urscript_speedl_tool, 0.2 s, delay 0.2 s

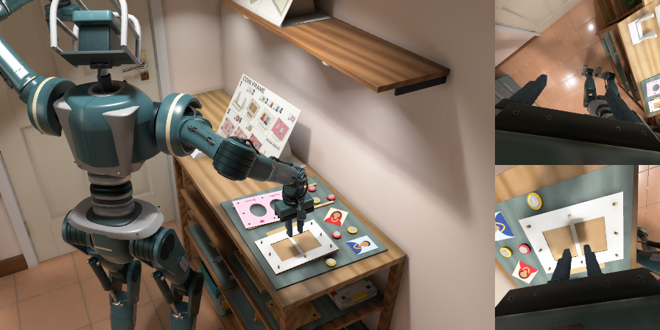R 134 991 1117, 7 100 2, -92 7 -40, 25. L -636 556 1644, 0 100 0, 95 0 -30, 110. Base. Camera 1879, -1 55 83, 100 1 0

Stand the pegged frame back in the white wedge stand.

speedl(in_tool([-0.003, -0.004, 0.015, 0.00, 0.00, 0.00]), a=5) # right
rq_move(197) # right
speedl(in_tool([0.000, 0.000, 0.000, 0.00, 0.00, 0.00]), a=5) # left
rq_move(0) # left
set_base([0.000, 0.000, 0.00])
